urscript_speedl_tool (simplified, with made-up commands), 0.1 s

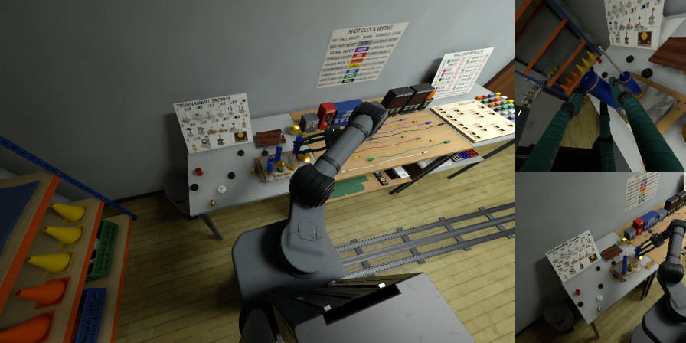R 195 632 570, -94 35 0, 0 0 100, 48. Base. Head -17 56. Camera 1613, 0 83 56, 100 0 0

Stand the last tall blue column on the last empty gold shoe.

speedl(in_tool([-0.118, -0.002, 0.049, 0.00, 0.00, 0.00]), a=5)
rq_move(167)
set_base([0.000, 0.000, 0.00])
set_head([0.00, 0.00])
